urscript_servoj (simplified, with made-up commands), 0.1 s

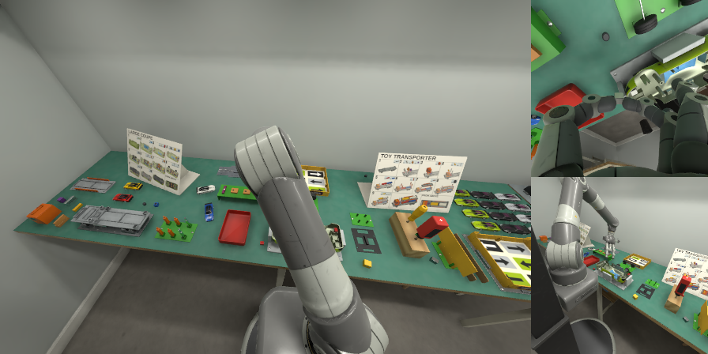R joints -46 39 -38 98 1 85 97, 509 163 130, -33 -4 -94, -51 -83 21, 9, tips 0 -17 158, 30 94 176, 0 14 160, -30 94 177. Torso joints 739. Base. Camera 21 163 811, 70 5 -71, 8 -100 0
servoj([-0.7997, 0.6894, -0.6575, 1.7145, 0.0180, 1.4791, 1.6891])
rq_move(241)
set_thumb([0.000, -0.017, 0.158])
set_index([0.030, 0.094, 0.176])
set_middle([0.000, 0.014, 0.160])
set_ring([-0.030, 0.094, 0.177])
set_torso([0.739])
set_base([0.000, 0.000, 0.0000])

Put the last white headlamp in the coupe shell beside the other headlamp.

servoj([-0.8638, 0.6258, -0.7566, 1.8827, 0.1534, 1.4409, 1.9358])
rq_move(255)
set_thumb([0.000, -0.013, 0.155])
set_index([0.030, 0.094, 0.177])
set_middle([0.000, 0.007, 0.157])
set_base([0.000, 0.000, -0.0003])
